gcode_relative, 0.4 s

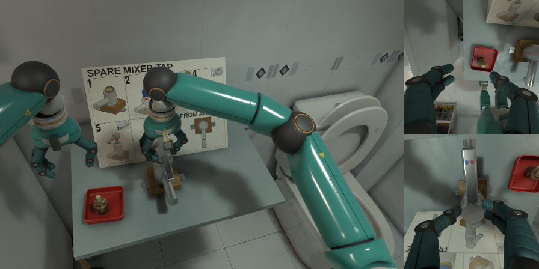R 557 29 982, 4 -3 -100, 2 100 -3, 35, tips 0 -26 144, 12 26 146, -12 27 146. L 536 254 1028, 0 0 -100, -2 -100 0, 65, tips 0 42 145, 12 -41 146, -12 -40 146. Camera 76 139 1583, 63 -28 -73, -32 -94 9

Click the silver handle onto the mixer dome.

T1 G91 G1 X-0.2 Y-0.1 Z-15.6 A0.0 B0.0 C0.0 S20.0
T2 G91 G1 X-0.1 Y0.0 Z0.0 A0.0 B0.0 C0.0 S65.6
